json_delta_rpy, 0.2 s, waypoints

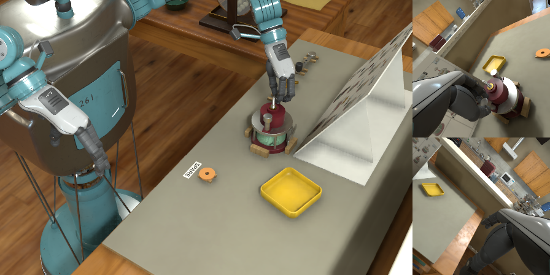R 433 -305 316, 0 0 -100, 100 0 0, 96, tips 15 -12 123, 21 106 124, 4 106 125. L 560 239 133, 0 0 -100, -87 50 0, 13, tips 14 -32 124, 25 -60 126, 6 -61 125. Base. Camera 993 -702 944, -42 60 -68, 83 55 -3

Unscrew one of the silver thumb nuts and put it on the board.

{"right": {"position": {"x": 0.2, "y": -0.4, "z": 0.3}, "thumb": {"thumb_x": -0.1, "thumb_y": 0.0, "thumb_z": 0.0}}, "left": {"position": {"x": 0.7, "y": -0.6, "z": 0.2}, "rotation": {"roll": 0.1, "pitch": 0.1, "yaw": 44.3}, "grip": 0.01, "thumb": {"thumb_x": 2.3, "thumb_y": -18.8, "thumb_z": -6.8}, "index": {"index_x": -3.0, "index_y": 12.0, "index_z": -4.0}, "middle": {"middle_x": -1.0, "middle_y": 10.0, "middle_z": -4.0}}, "base": {"forward": -0.2, "left": 0.4, "turn_left": 0.0}}
